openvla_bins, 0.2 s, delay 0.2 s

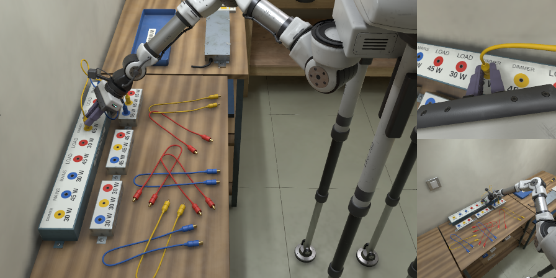R -373 -60 1377, -68 69 24, -40 -62 67, 14. Base. Camera 1804, -1 -73 -69

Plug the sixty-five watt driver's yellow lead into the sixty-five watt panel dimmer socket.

128 128 129 128 128 128 1 128 128 128
